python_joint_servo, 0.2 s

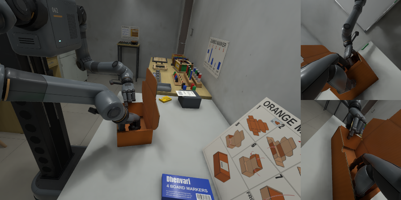R joints 11 74 -46 118 71 -31 -29, 449 -241 820, 10 -3 -99, 44 90 1, 25, tips 17 17 124, 26 75 125, 6 44 75, -13 40 67. L joints -6 13 -34 114 55 -50 -56, 418 -78 859, 21 -48 -85, -19 83 -52, 5, tips 16 -32 122, 25 -62 124, 6 -45 64, -14 -43 57. Torso joints 716. Base. Camera 519 -720 1249, 2 88 -47, 100 3 8
right.servo_j([0.193, 1.299, -0.811, 2.062, 1.239, -0.546, -0.512])
right.gripper.move(0.025)
right.move_thumb(0.017, 0.017, 0.124)
right.move_index(0.026, 0.075, 0.125)
right.move_middle(0.006, 0.044, 0.075)
right.move_ring(-0.013, 0.040, 0.067)
left.servo_j([-0.101, 0.219, -0.594, 1.989, 0.952, -0.865, -0.969])
left.gripper.move(0.005)
left.move_thumb(0.016, -0.032, 0.122)
left.move_index(0.025, -0.062, 0.124)
left.move_middle(0.006, -0.045, 0.064)
left.move_ring(-0.014, -0.043, 0.057)
torso.move(0.716)
base.move(0.000, 0.000, 0.000)

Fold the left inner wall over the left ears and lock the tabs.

right.servo_j([0.200, 1.274, -0.828, 2.036, 1.208, -0.563, -0.500])
right.gripper.move(0.031)
right.move_index(0.027, 0.085, 0.126)
right.move_middle(0.006, 0.044, 0.076)
left.servo_j([-0.079, 0.209, -0.609, 1.970, 0.889, -0.889, -0.923])
left.gripper.move(0.000)
left.move_thumb(0.019, -0.054, 0.114)
left.move_index(0.023, -0.036, 0.112)
